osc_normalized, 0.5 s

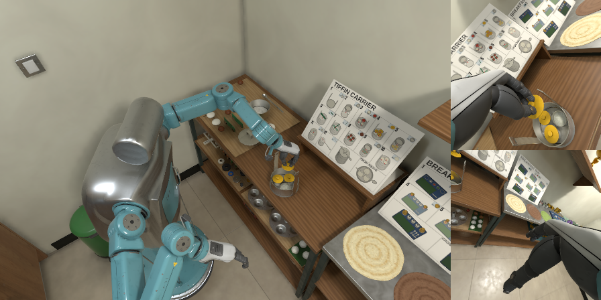R 401 -313 1052, 0 0 -100, 100 0 0, 96, tips 15 -12 123, 21 106 124, 4 106 125. L 637 134 967, 0 0 -100, -98 -19 0, 7, tips 15 -33 125, 24 -55 126, 6 -55 126. Base. Camera 496 -633 1947, -10 65 -75, 99 5 -9

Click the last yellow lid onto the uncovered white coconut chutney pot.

[0.000, 0.000, 0.000, 0.000, 0.000, 0.000, -1.00, 0.000, 0.000, 0.000, 0.000, 0.000, 0.000, 0.000, 0.000, 0.000, 0.003, 0.008, -0.217, 0.000, 0.000, 0.000, 1.00, 0.000, 0.000, 0.000, 0.000, 0.000, 0.000, 0.000, 0.000, 0.000, 0.000, 0.000, 0.000]
